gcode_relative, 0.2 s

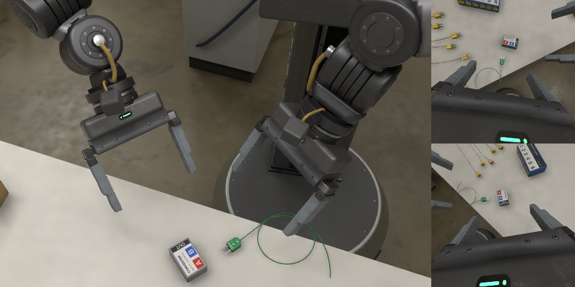R 463 -285 100, 52 48 -70, 67 -74 0, 110. L 461 -123 113, 39 -41 -82, -73 -68 0, 110. Camera 812 -133 695, -59 -10 -80, -18 98 0

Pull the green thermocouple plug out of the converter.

M2
